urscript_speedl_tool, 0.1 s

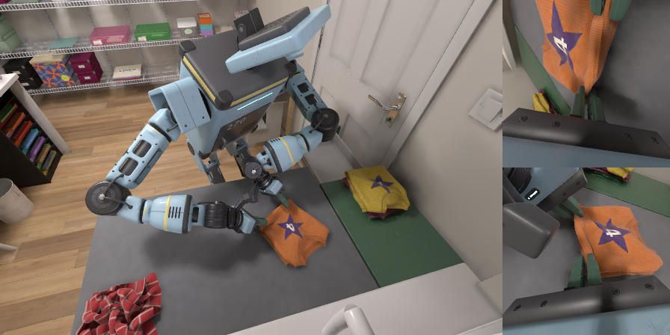R 44 754 440, 73 62 28, 58 -35 -74, 6. L 133 756 518, 63 73 -25, -48 62 62, 7. Base. Camera 1553, 0 73 69, 100 0 0

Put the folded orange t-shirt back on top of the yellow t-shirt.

speedl(in_tool([0.061, 0.064, -0.054, 0.00, 0.00, 0.00]), a=5) # right
rq_move(239) # right
speedl(in_tool([-0.020, -0.093, -0.052, -0.04, 0.00, 0.01]), a=5) # left
rq_move(240) # left
set_base([0.000, 0.000, 0.00])
